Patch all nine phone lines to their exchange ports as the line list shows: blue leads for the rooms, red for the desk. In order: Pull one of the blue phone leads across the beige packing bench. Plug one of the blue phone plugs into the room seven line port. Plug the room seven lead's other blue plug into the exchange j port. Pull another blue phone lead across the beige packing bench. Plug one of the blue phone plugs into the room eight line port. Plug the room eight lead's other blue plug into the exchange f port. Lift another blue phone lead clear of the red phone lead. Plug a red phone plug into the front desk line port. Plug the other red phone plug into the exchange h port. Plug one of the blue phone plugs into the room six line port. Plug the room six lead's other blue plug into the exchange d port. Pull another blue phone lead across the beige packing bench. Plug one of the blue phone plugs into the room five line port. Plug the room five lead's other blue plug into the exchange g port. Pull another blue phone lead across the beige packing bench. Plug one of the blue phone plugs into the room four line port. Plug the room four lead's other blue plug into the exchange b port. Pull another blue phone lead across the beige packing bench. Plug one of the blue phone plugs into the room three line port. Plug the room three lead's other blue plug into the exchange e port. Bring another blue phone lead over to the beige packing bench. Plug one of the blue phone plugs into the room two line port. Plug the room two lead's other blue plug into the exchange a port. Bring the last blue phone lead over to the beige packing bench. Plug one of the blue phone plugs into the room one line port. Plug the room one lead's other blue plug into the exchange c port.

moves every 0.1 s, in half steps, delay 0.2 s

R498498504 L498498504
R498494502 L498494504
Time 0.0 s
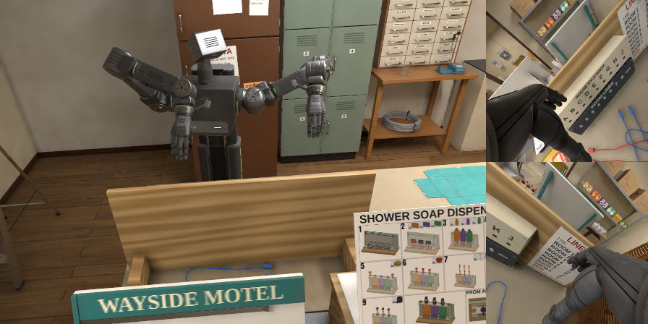C533 R445660522500600500487500401080t513490603i518589604m503590605r489590602l476588586e382601581 L553652536500600500513500599081t513510603i518411604m503410605r489410602l476412586e576629628

R498482502e502484498 L498482502e500484498
R498464502e502466498 L498464502e500466498
R498446504e500450500 L498446502e500450498
R498436504e500446502 L498434504e501446496
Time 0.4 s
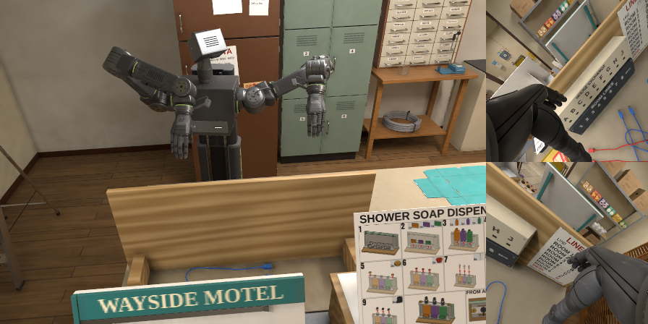C533 R445657522500600500487500401080t513490603i518589604m503590605r489590602l476588586e382599582 L553649536500600500513500599081t513510603i518411604m503410605r489410602l476412586e576627628

R498438504e500448500 L498436504e501446496
R498444504e502448500 L498442504e500448498
R498448502e502450498 L498448502e500450498
R498452502e502450498 L500450502e500450500
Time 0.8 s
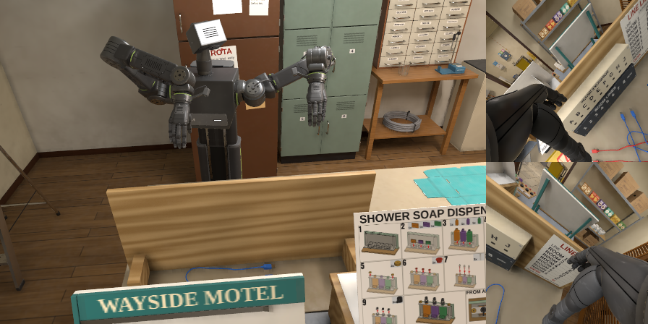C533 R445647522500600500487500401080t513490603i518589604m503590605r489590602l476588586e382590582 L553639536500600500513500599081t513510603i518411604m503410605r489410602l476412586e576617628

R498450502e502450498 L498450504e500450500
R498458504e501452496 L498456504e502452502
R498470504e502462496 L498470504e502462502
hold
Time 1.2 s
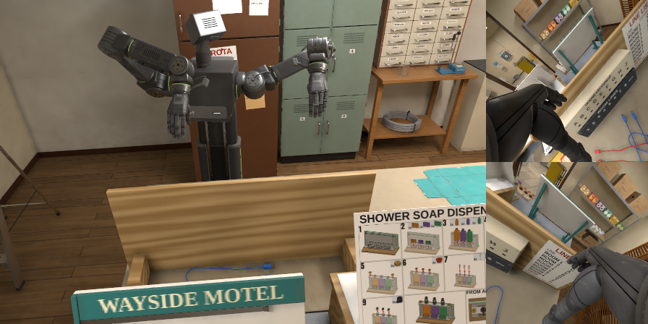C533 R445638522500600500487500401080t513490603i518589604m503590605r489590602l476588586e382581582 L553630536500600500513500599081t513510603i518411604m503410605r489410602l476412586e576609628

hold
hold
hold
hold
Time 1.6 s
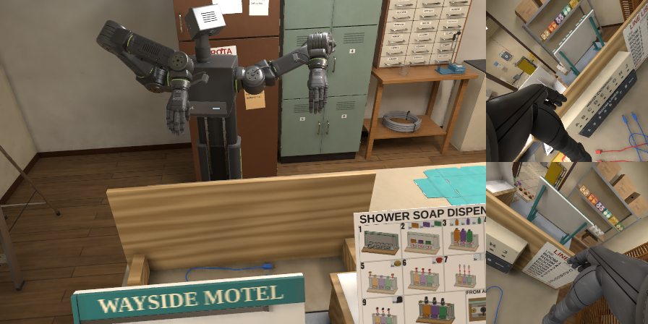C533 R445637522500600500487500401080t513490603i518589604m503590605r489590602l476588586e382578581 L554629536500600500513500599081t513510603i518411604m503410605r489410602l476412586e576606628

hold
B498503502
B491510506
B483520512
B475530518
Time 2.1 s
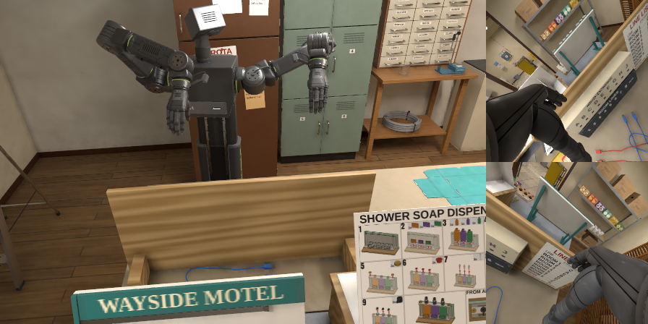C533 R446637522500600500487500401080t513490603i518589604m503590605r489590602l476588586e384578582 L554629537500600500513500599081t513510603i518411604m503410605r489410602l476412586e578606631

B468538523
B462544527
R505498505 B459547529
B458548529
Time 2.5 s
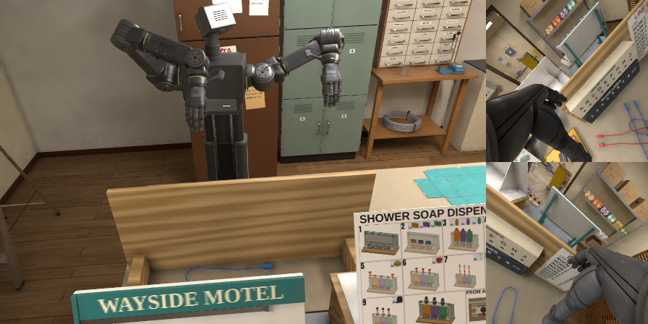C533 R468637532500600500493500400080t513490603i518589604m503590605r489590602l476588586e405578589 L575629553500600500507500600081t513510603i518411604m503410605r489410602l476412586e595606650

B459547528
B463543527
B468537523
B475530518
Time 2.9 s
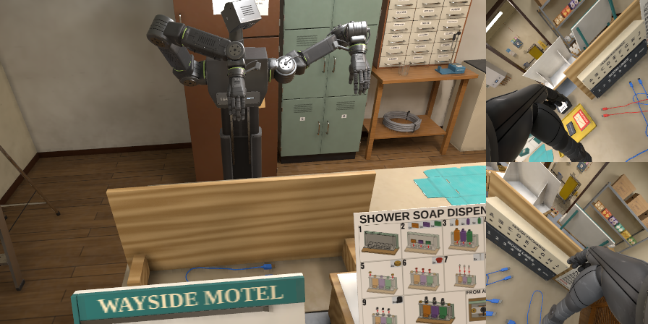C533 R500637549500600500502500400080t513490603i518589604m503590605r489590602l476588586e431578599 L605629579500600500499500600081t513510603i518411604m503410605r489410602l476412586e616606676

B483521513
B492510507
hold
hold
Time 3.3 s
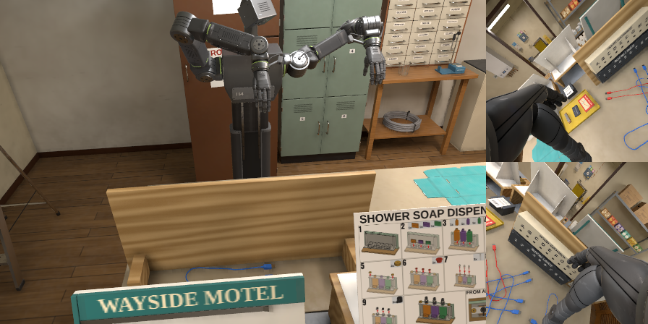C533 R517636560500600500507500400080t513490603i518589604m503590605r489590602l476588586e442578605 L621629595499600500494500600081t513510603i518411604m503410605r489410602l476412586e624606689

hold
hold
hold
hold
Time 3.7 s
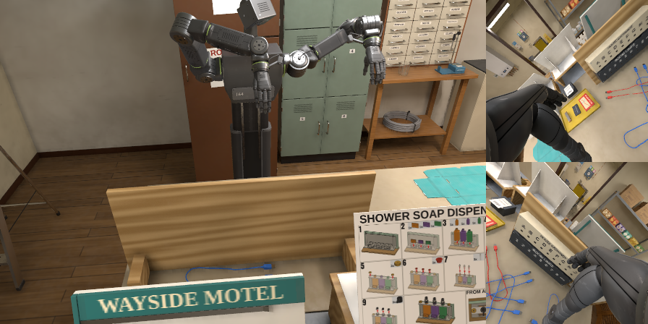C533 R516637558500600500507500400080t513490603i518589604m503590605r489590602l476588586e443578605 L619629593500600500494500600081t513510603i518411604m503410605r489410602l476412586e624606689

hold
hold
hold
hold
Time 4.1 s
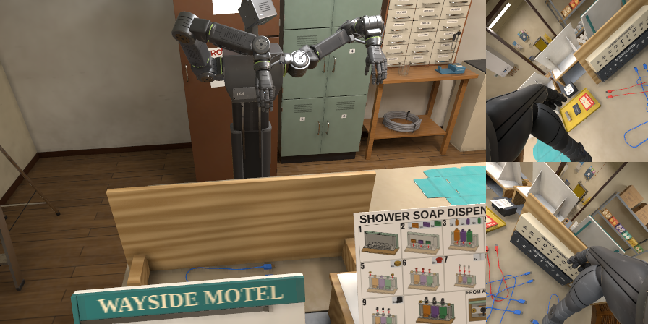C533 R517637560500600500507500400080t513490603i518589604m503590605r489590602l476588586e443578605 L620629595500600500493500600081t513510603i518411604m503410605r489410602l476412586e624606689

hold
hold
Lm500502500
Li498500500m500517498r500511501l500503502
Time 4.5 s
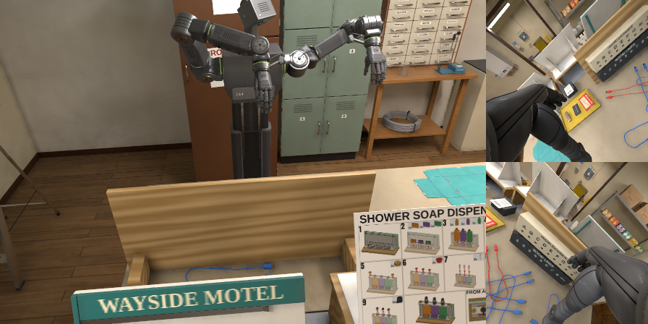C533 R517637559500600500507500400080t513490603i518589604m503590605r489590602l476588586e443578605 L620629594500600500494500600081t513510603i518411604m503410605r489410602l476412586e624606689

Li496500500m500540486r500539494l501520506
Li496500500m501548466r501552474l505547495
Li497500500m502535461r502542458l506552471
Lm502515471r502520460l504534461
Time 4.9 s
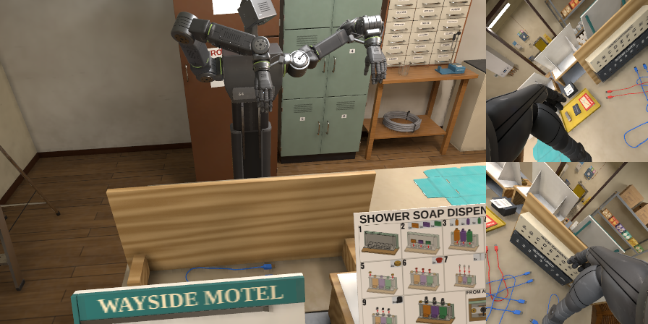C533 R517637559500600500507500400080t513490603i518589604m503590605r489590602l476588586e443578605 L620629594500600500494500600073t513510603i515411604m503439599r489435601l477424591e624606689

Lm501503487r500504477
Lr501500492
Lr500500498l501500497
Rm500498500 Lr500500499l501500498
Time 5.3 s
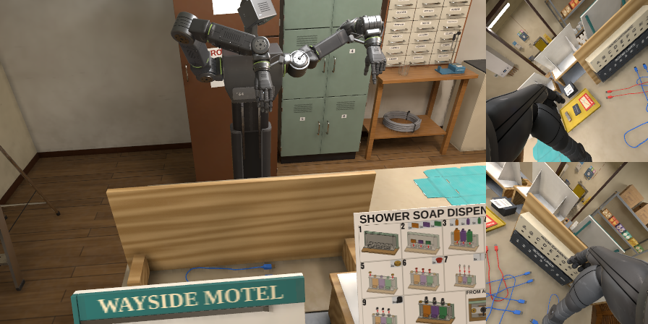C533 R517637559500600500507500400080t513490603i518589604m503590605r489590602l476588586e443578605 L620629594500600500494500600061t513511603i513411604m505464563r491466557l482468554e624606689

Ri498500500m500483498r500489501l500497502 Lr500500499
Ri496500500m500460486r500467495l501480506
Ri496500500m501452466r501448474l505453495
Ri497500500m502465461r502456458l506448471 Ll500499499
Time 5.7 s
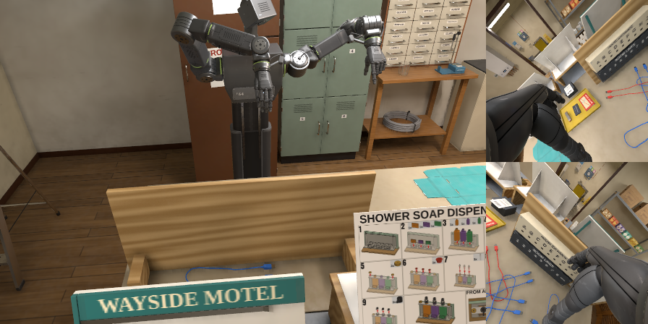C533 R517637559500600500507500400078t513490603i516589604m503571603r489577603l476583589e443578605 L620629594500600500494500600061t513511603i513411604m505463563r492466556l482468552e624606689

Rm502485471r502477459l504466461
Rm501497487r500495477
Rr500500492l500501488
Rr500500498l500501496
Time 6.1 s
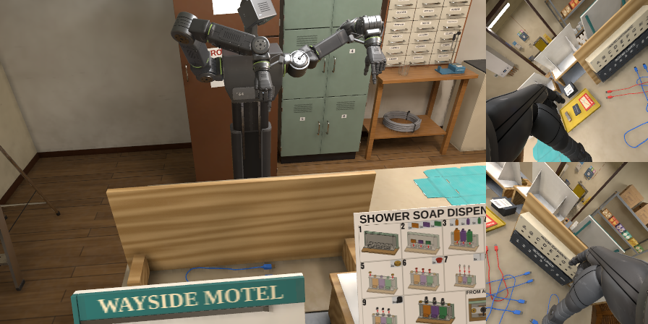C533 R517637559500600500507500400060t513489603i513589604m505536564r491534558l482531555e443578605 L620629594500600500494500600061t513511603i513411604m505463563r492466556l482467551e624606689

Rl500501497 L496502499500502498500
Rl501500498 L494516487503508492500
Rr500500499 L488542468504520484500e521518460
L478572447505534472500e532534436
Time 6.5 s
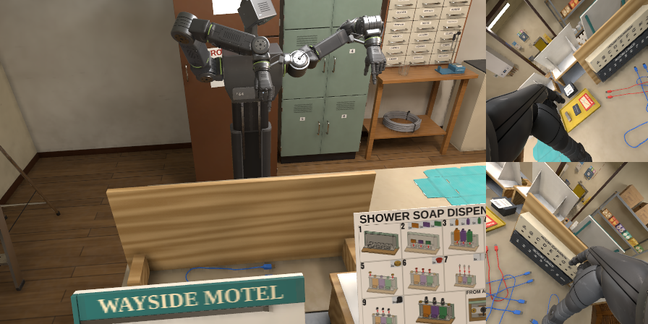C533 R517637559500600500507500400061t513489603i513589604m505537563r491534556l482533551e443578605 L620630594501600501495499600061t513511603i513411604m505463563r492466556l482467551e625606688

L467602429507550465500e541558412
L452626415503562458500e544584395
L435644411498570455500
L418654415487574456500
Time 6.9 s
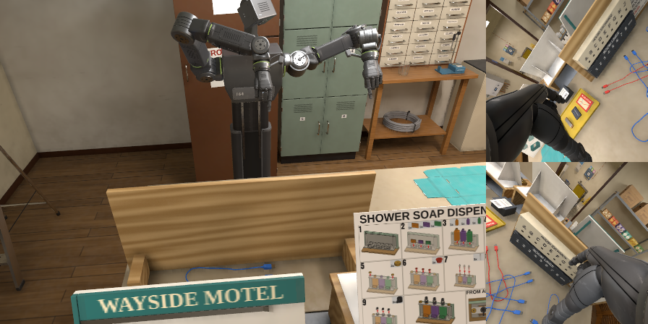C533 R517637559500600500507500400061t513489603i513589604m505537563r491533556l482533550e443578605 L616645582520598502520494598061t513511603i513411604m505463563r492466556l482467551e631615675

L407654426479572461500e509664412
L399644441472566466500e492680434
L402628459466556469500e473688462
L412606475463542473500e457684491
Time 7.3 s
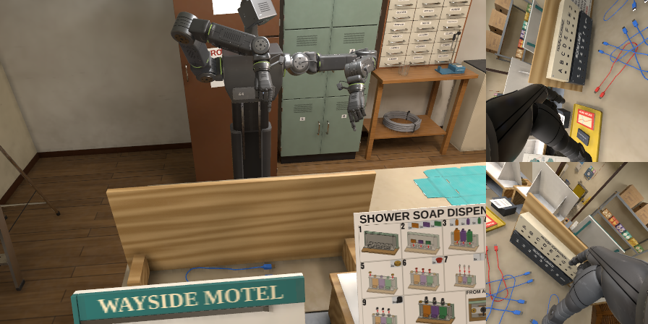C533 R517637559500600500507500400061t513489603i513589604m505537563r491533556l482533550e443578605 L602672567540590481558492581061t513511603i513411604m505463563r492466556l482467551e634641658

L431584491463528477500e444670515
L449564504466516482500e437646532
L468548512472508482500e438618543
L482532516480502485500e447586540
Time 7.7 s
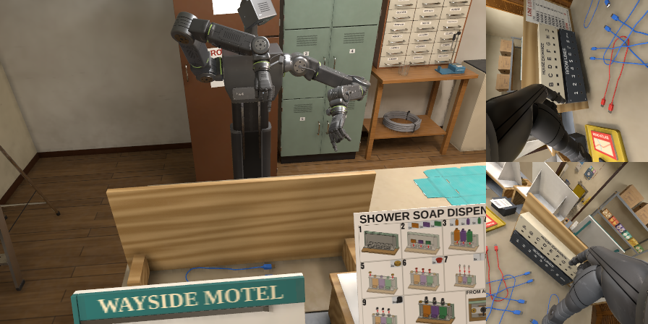C533 R517637559500600500507500400061t513489603i513589604m505537563r491533556l482533550e443578605 L590688563545576454572498569061t513511603i513411604m505463563r492466556l482467551e626670659

L490520513487498490500e462556527
Le480530516
L498504504
hold
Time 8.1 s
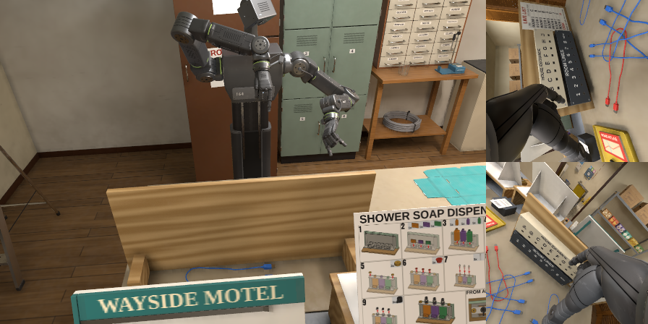C533 R517637559500600500507500400061t513489603i513589604m505537563r491533556l482533550e443578605 L588692565550569447573500569061t513511603i513411604m505463563r492466556l482467551e619682664

hold
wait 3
L496496503
hold
hold
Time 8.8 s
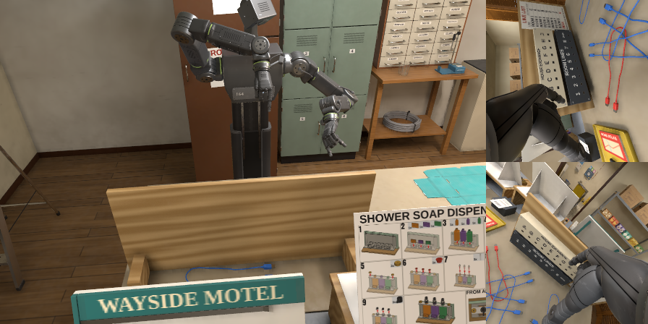C533 R517637559500600500507500400061t513489603i513589604m505537563r491533556l482533550e443578605 L588692565550569447572500569061t513511603i513411604m505463563r492466556l482467551e618682665

L498498504
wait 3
R499500504500500498500
R507506509505498493500
R520516521514498486500
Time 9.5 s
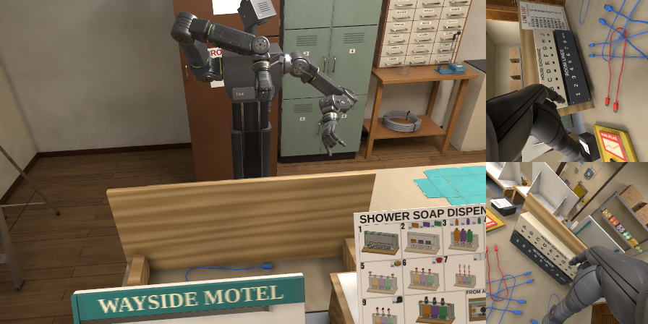C533 R517637559500600500507500400061t513489603i513589604m505537563r491533556l482533550e443578605 L588692565550569447572500569061t513511603i513411604m505463563r492466556l482467551e619682665

R534526535523496475500
R550530551535494464500
R562530566544494453500e478558453
R572522582556496443500e473574444
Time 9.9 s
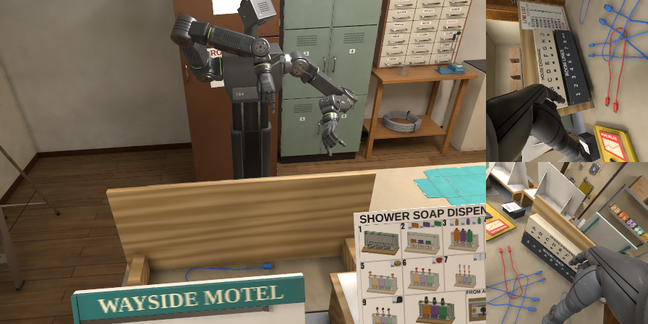C533 R523641564512598512509511401061t513489603i513589604m505537563r491533556l482533550e442582602 L588692565550569447572500569061t513511603i513411604m505463563r492466556l482467551e619682665

R577508590569500432500e467588441
R577486594580504423500e463602441
R569458591591508417500e457618444
R556430582600514412500e452630452
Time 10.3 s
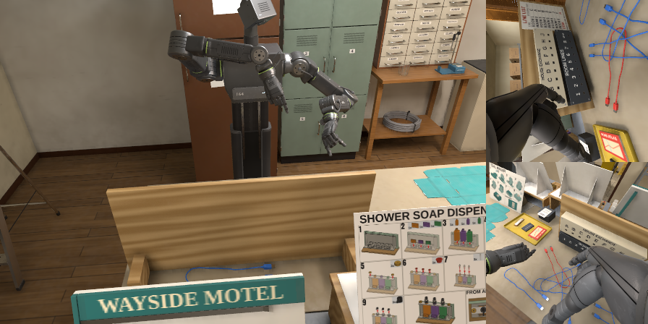C533 R537642580545577546520541411061t513489603i513589604m505537563r491533556l482533550e437595592 L588692565550569447572500569061t513511603i513411604m505463563r492466556l482467551e619682665

R535402559610518409500e451648459
R510380530619524406500e449660471
R481368492627528405500
R447368453635530406500
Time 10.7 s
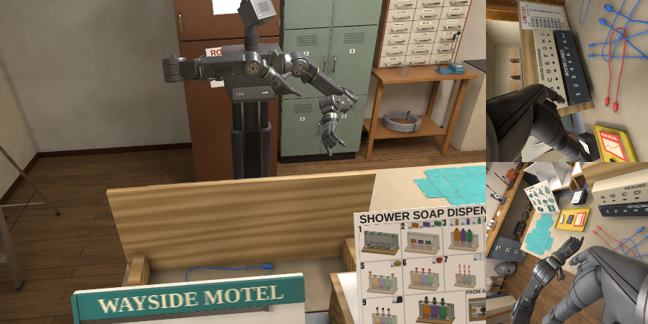C533 R547626592574507567543571445061t513489603i513589604m505537563r491533555l482533550e429617585 L588692565550569447572500569061t513511603i513411604m505463563r492466556l482467551e619682665

R414384413641532407500
R381414374643536409500
R352458346644538413500
R330508333644540417500
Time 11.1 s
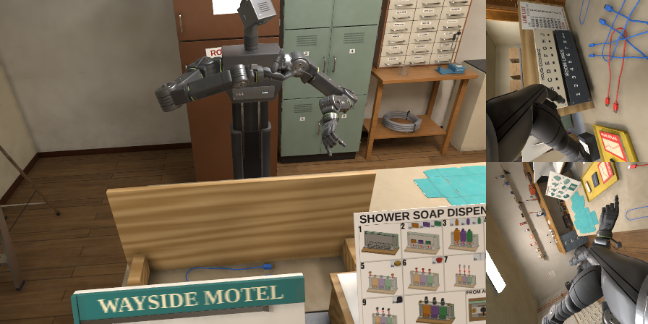C533 R535602579565427522576565492061t513489603i513589604m505537563r491533555l482533550e420644587 L588692565550569447572500569061t513511603i513411604m505463563r492466556l482467551e619682665

R311560333643542421500
R303608348640544427500e457632603
R302648374634546432500e460616612
R308678407629546440500e463598616
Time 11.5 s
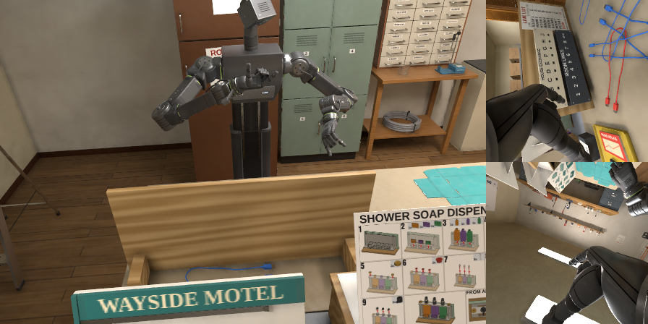C533 R503608547523423441597522509061t513489603i513589604m505537563r491533555l482533550e411669601 L588692565550569447573500569061t513511603i513411604m505463563r492466556l482467551e619682665

R318696443620546445500e463578618
R331702479613546452500e465558617
R349696511604544459500e468542613
R366684538597542466500e471526603
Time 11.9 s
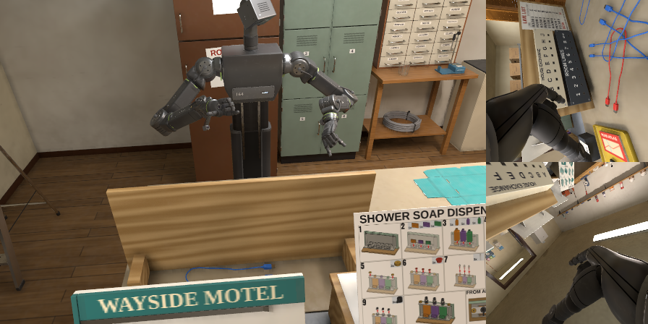C533 R470642532485482403599490486061t513489603i513589604m505537563r491533555l482533550e403682621 L588692565550569447572500569061t513511603i513411604m505463563r492466556l482467551e619682665

R386666558588538471500e472514593
R402644570577536478500e475506584
R418620574569532482500e479500572
R434598572558528487500e483494558
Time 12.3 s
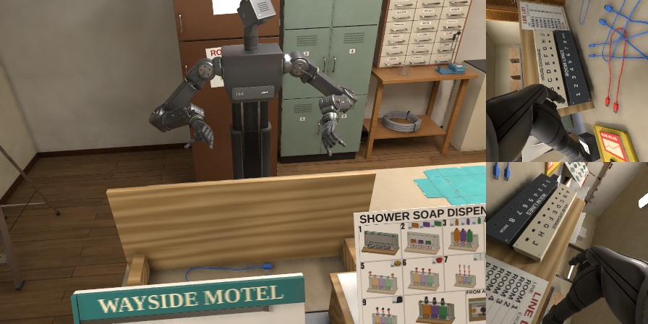C533 R449673540466537414590487458061t513489603i513589604m505537563r491533555l482533550e397685639 L588692565550569447572500569061t513511603i513411604m505463563r492466556l482467551e619682665

R447578566550524490500e484492546
R460558557539518493500e488492535
R472540543529514496500 L500498502
R484524528516508498500
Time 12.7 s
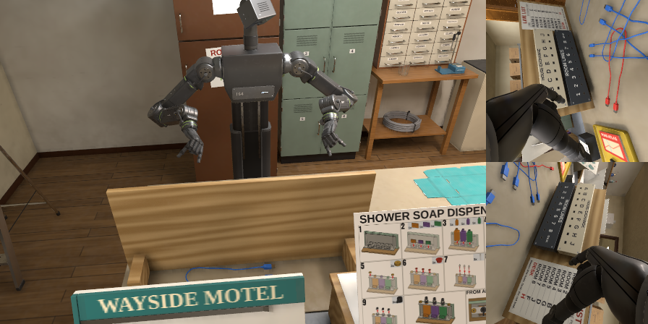C533 R438689552458563435583496444061t513489603i513589604m505537563r491533555l482533550e394684648 L588692565550569447572500569061t513511603i513411604m505463563r492466556l482467551e619682665

hold
hold
hold
hold
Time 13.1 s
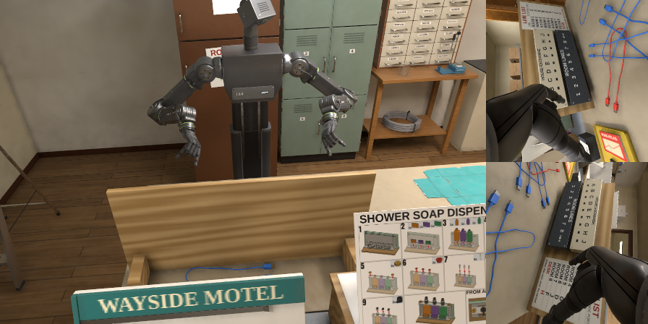C533 R436692556457568441580500441061t513489603i513589604m505537563r491533555l482533550e394684650 L588692565550569447572500569061t513511603i513411604m505463563r492466556l482467551e619682664

hold
hold
R498498504
hold
R499498504
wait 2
L498502502
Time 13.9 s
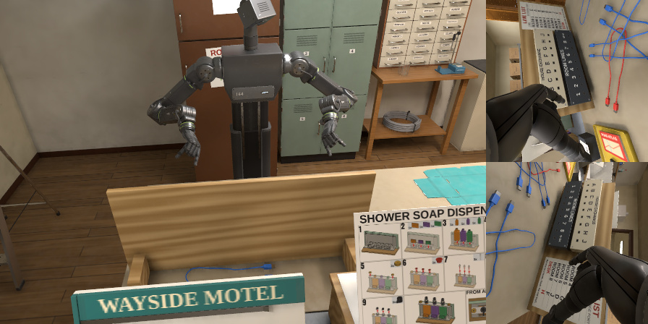C533 R436692556457568441580500441061t513489603i513589604m505537563r491533555l482533550e393684651 L588692565550569447572500569061t513511603i513411604m505463563r492466556l482467551e619682664

Rt500506501i500495501 L489514505504504502500t500494501i500505501
Rt500509500i500490498 L479532509509508507500t500491500i500510498
Rt500511496i500488494 L458564515519514512500t500489496i500512494
Rt500513489i500487487 L439594521528518520500t500487489i500513487
Rt500512487i500489489 L424616525533522524500t500488487i500511489
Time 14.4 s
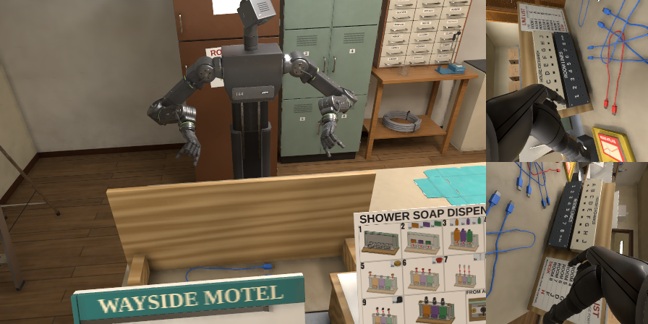C533 R436692556457568441580500441049t513496604i513580604m505537563r491533555l482533550e393684651 L585696566547571448574499567050t513504604i513420604m505463563r492466556l482467551e618683665

Rt500510490i500490493 L420626526537524527500t500489490i500510493e473530491
Rt501511495i501490498 L420630526535524527500t501489495i501510498e469534488
Rt501509499i501496500 L429630523531522524500t501491499i501504500e468534486
Rt500506499i501493498m500500499r500500499l500500499 L445624519524518519500t500495499i501508498m500500499r500500499l500500499e467532490
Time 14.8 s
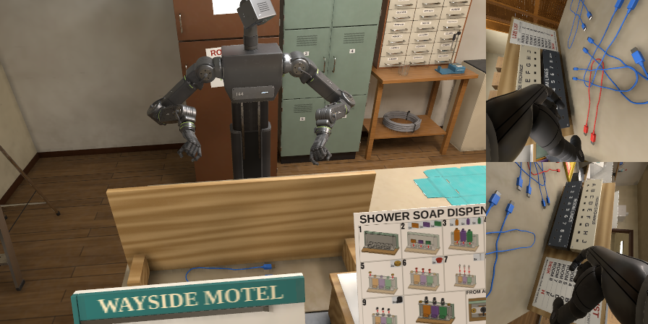C533 R436692556457568441580500441028t513511591i513566592m505537563r491533555l482533550e393684651 L572716570530586459582498557027t513489591i513434592m505463563r492466556l482467551e614688663

Rt500499500i500498500r500501500 L464614514517512512500t500501500i500502500r500501500
Rt500500499i500498500 L481588508509506507500t500500499i500502500r500501500
Ri500500501r500500501 L491560505t500499500r500500501
Rt500503500m500500501 L498532504t500497500i500501500m500500501
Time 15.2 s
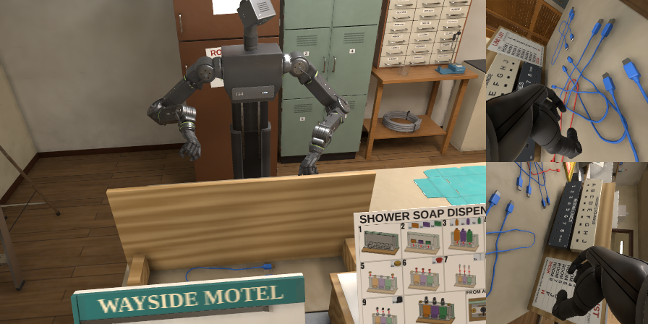C533 R436692556457568441580500441018t514517591i514560591m505537562r492534555l482533550e393684651 L563738573517593469588500548018t514483591i514441591m505463562r492467555l482467550e608693662

Rt500507499i501491497m500500499r500500499 Lt500492498i501509497m500500499r500499499l500500499
Rt500501501i500499500m500500501r500500499l500500501 Lt500499500i500501500m500500501r500499500l500500501
Ri500501500 Li500498500l500500501
R500498502m500500501 Lm500500501
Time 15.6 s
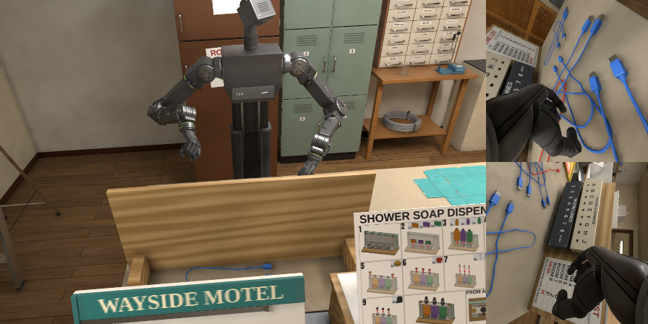C533 R436692556457568441580500441012t514521590i515556590m505537562r492534555l482533550e393684651 L562744573516594470588500548012t514478590i515445590m505463562r492466555l482467549e607694662

Rt500499500r500500501 Lr500501500
hold
L502500500
L504500501
hold
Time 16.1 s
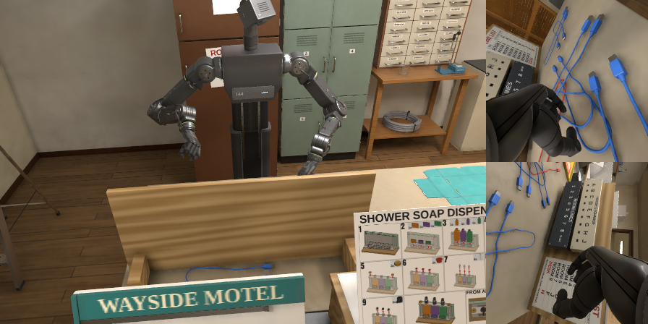C533 R436692556457568441580500441016t514519591i514559591m505537563r492534556l482533550e393684651 L562744573516594470588500548016t514480590i514441591m505464563r492466556l482467550e607694662

hold
hold
L500506502t501497500i500502500
L498514502t501495500i500504500
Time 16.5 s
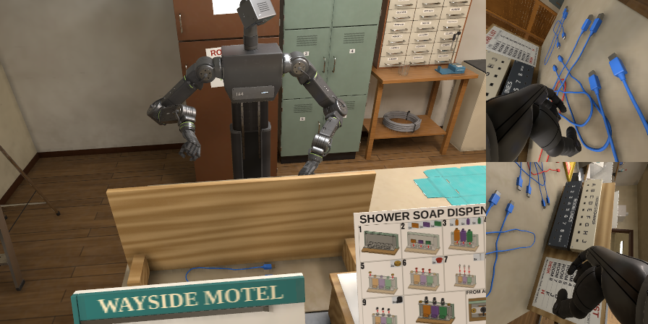C533 R436692556457568441580500441016t514519591i514559591m505537563r492534556l482533551e393684651 L562744573516594470588500548016t514481590i514441591m505464563r492467555l482467550e607694662

L498528502
L496538501i500504500
L498542500i500503500
L498538502t500499500
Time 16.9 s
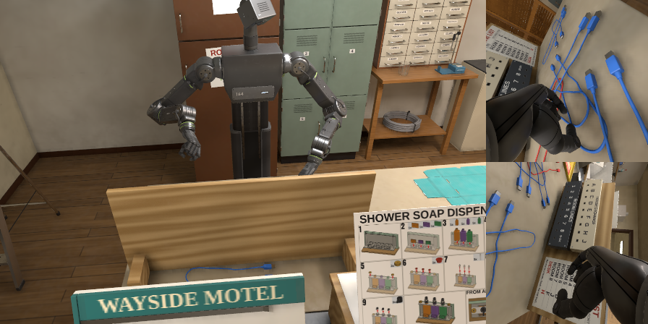C533 R436692556457568441580500441016t514519591i514559591m505537563r492534556l482533551e393684651 L562748573516594470588500548009t514476590i514444591m505464563r492467555l482467550e606695662

L500526502t500502500i500501500
L500516502t500497498i501505498m500500499r500499499l501500499
L500508502t500499500i500501500m499500500r500499500l501500500
Lt500497499i500503499m500500499l500500499
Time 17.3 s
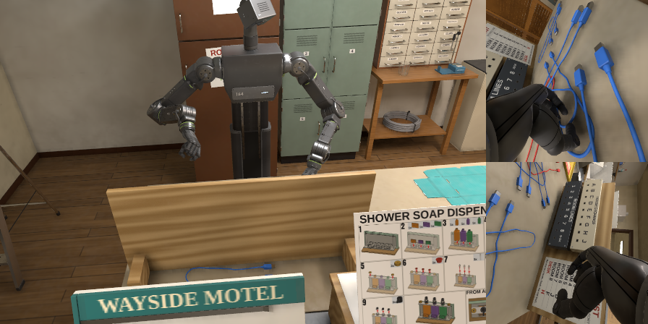C533 R436692556457568441580500441016t514519591i514559591m505537563r492534556l482533551e393684651 L562754573516594470588500548008t514476590i515447591m505464562r492466555l482467550e605696662

Lt501493498i501506498m500500498r500500498l500500498
Lt500500501i500499501m500500501r500501500l499500500
Lm500500501l500500501
Lr500500501
